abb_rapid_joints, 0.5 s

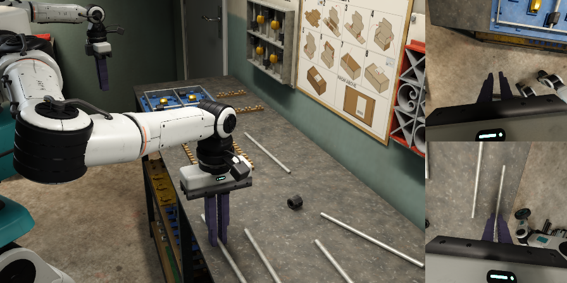R joints 95 125 -109 118 -100 78 121, 177 -553 12, 0 0 -100, -80 60 0, 9. L joints 95 19 -107 46 -76 83 1, 625 217 81, 0 0 -100, -42 -91 0, 17. Torso joints 332. Base. Camera -388 -918 552, 75 49 -43, 54 -84 -2
T_ROB_R: MoveAbsJ [94.9,125.1,-109.2,118.3,-100.1,78.2,121.4], vmax, fine, tool0;
T_ROB_R: g_MoveTo 9.3;
T_ROB_L: MoveAbsJ [94.7,19.4,-106.5,46.3,-76.4,82.7,0.7], vmax, fine, tool0;
T_ROB_L: g_MoveTo 16.6;
Set_torso [332.2];
Set_base [0.0,0.0,0.0];

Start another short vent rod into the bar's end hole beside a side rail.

T_ROB_R: MoveAbsJ [93.8,123.3,-95.3,126.5,-93.0,89.4,124.0], vmax, fine, tool0;
T_ROB_R: g_MoveTo 0.0;
T_ROB_L: MoveAbsJ [95.3,19.3,-106.4,46.0,-76.2,83.4,0.5], vmax, fine, tool0;
Set_torso [324.7];
Set_base [0.1,0.0,0.0];
